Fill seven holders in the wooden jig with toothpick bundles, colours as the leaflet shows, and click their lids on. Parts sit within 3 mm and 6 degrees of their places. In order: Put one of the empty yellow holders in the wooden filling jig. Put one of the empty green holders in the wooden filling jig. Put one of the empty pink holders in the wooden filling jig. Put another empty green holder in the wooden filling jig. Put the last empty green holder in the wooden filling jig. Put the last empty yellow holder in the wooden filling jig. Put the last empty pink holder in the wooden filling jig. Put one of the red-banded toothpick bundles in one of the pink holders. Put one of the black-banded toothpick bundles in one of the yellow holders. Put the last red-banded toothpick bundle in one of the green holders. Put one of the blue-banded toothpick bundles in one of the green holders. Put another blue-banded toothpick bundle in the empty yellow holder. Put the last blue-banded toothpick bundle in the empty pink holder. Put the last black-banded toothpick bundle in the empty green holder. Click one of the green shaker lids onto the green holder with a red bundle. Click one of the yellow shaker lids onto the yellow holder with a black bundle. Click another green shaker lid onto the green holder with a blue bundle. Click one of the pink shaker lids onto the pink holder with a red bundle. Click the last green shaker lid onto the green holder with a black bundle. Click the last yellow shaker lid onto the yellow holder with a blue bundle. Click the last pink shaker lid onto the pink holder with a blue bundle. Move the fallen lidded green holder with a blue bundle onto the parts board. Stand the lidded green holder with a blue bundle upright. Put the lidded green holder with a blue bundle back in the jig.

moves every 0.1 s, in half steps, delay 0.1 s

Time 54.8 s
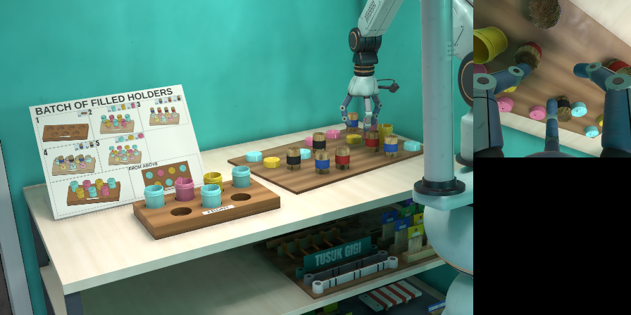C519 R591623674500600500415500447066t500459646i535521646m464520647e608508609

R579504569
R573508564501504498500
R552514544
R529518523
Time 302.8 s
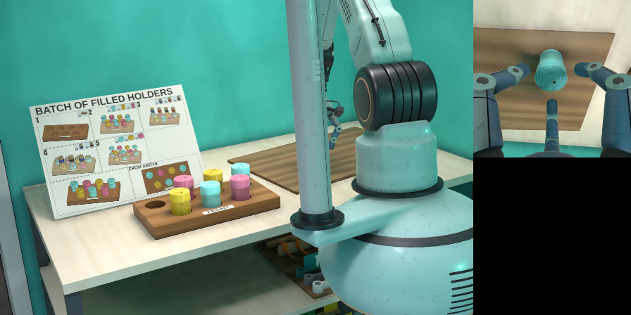C519 R546628630500600499400500490068t500458647i536521647m463521647e554499575

R500508500
hold
hold
R500502500t500505500i495497500m505497500
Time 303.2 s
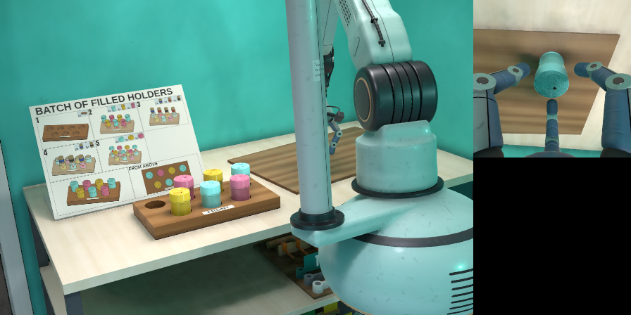C519 R546629630500600500400500490068t500458647i536521647m463521647e554500575

R500506500
Rt500505500i495497500m505497500
Rt500505500i495497500m505497500
Rt500505500i495497500m505497500
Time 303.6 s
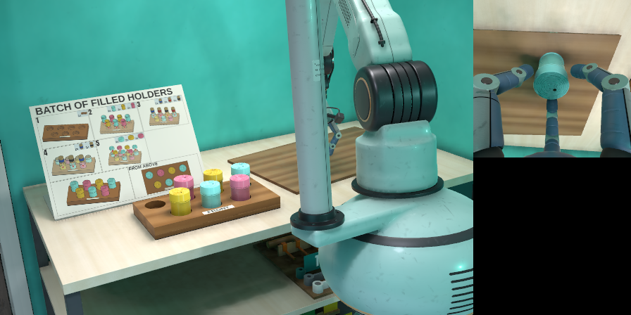C519 R546630630500600500400500490055t500464647i531518647m469518647e554500575

Rt500505500i495497500m505497500
Rt500505500i495497500m505497500
Rt500501500i495497500m501499500
Rt500503499i496498498m505497498
Rt500509497i489494495m512493495
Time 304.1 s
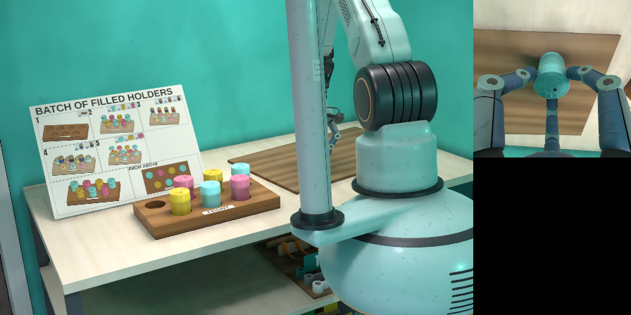C519 R546630630500600500400500490047t500468647i526515647m472516647e554500575

Rt500515495i483490492m519489492
R500496500t500516494i481489491m521488491
R500484500
R498466499
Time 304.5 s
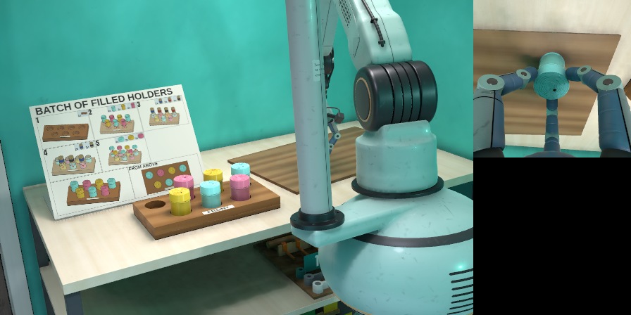C519 R546629630500600500400500490044t500470646i525514646m474515646e554499575

R490440493502500501500
R475418487
R454416475501502503500
R435430465
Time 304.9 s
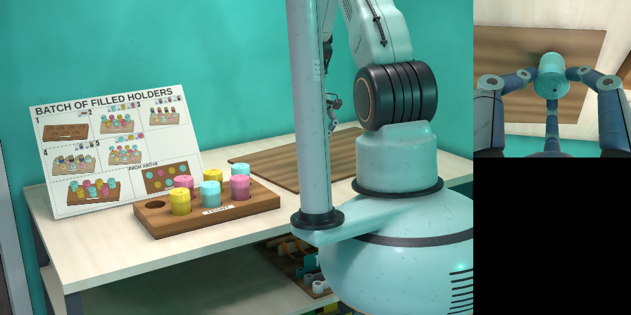C519 R543615628499600501400499491044t500470646i525514646m474515646e553490565

R418454459499502502500
R407474453501502503500
R405490452502502505500
R405498452502504505500
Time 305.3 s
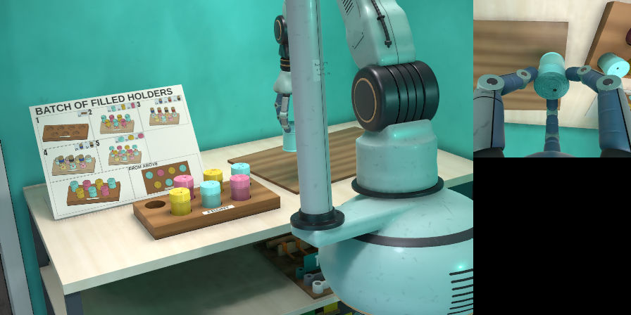C519 R524606619498600502400498492044t500470646i525514646m474515646e547485556

R402500450500504504500
R402500450500504504500
R404500451501502507500
R403500449501502507500
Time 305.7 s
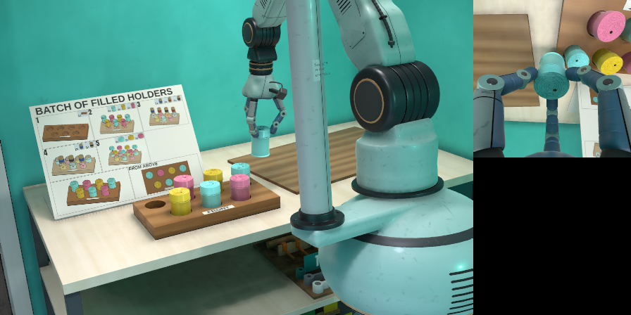C519 R503606608495600504400495495044t500470646i525514646m474515646e539484551

R404500450502504505500
R402500450502504505500
R404500451502502505500
R404500451502502505500
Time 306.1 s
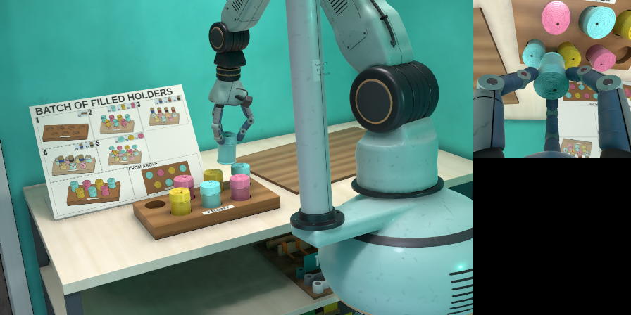C519 R481606597492600505400492498044t500470646i525514646m474515646e531485547

R406500451500502504500
R404500450500502504500
R404500451500502504500
R405504452500502504500
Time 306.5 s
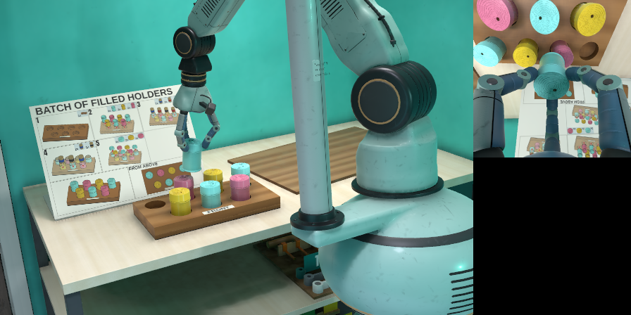C519 R460606586490599507401490499044t500470646i525514646m474515646e521489544

R420514459
R437526468501500503500
R464546482
R487560494i482489492m519487491
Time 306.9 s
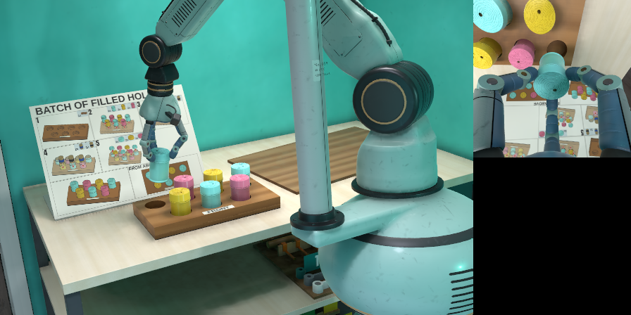C519 R444611578488599507401488500044t500470646i525514646m474515646e511495543

R498556499
R500540500
R502520501
R502506501
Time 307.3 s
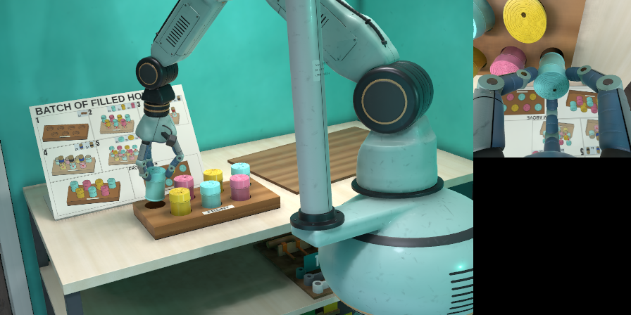C519 R443621578488599507401488500044t500470646i525514646m474515646e508500545

hold
hold
R498500499
R492502498500500496500
